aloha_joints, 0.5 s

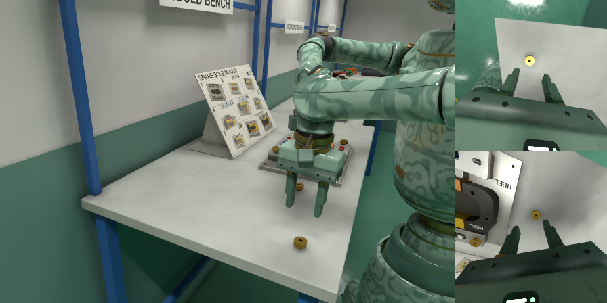R joints 110 -1 -104 88 -108 92 -133, 448 68 94, 0 0 -100, -21 98 0, 47. L joints 117 63 -114 111 -115 93 81, 470 321 92, 0 0 -100, 88 -47 0, 48. Torso joints 252. Base. Camera 563 858 409, 11 -92 -37, -99 -12 3
[2.036, 1.095, -1.991, 1.943, -2.007, 1.615, 1.414, 0.43, 1.913, -0.010, -1.813, 1.532, -1.890, 1.599, -2.326, 0.43, 0.252, 0.000, 0.000, 0.000]

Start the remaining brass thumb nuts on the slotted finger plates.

[1.951, 1.114, -1.988, 1.924, -2.039, 1.547, 1.563, 0.43, 1.846, -0.061, -1.845, 1.468, -1.924, 1.552, -2.527, 0.43, 0.251, 0.000, 0.000, 0.000]
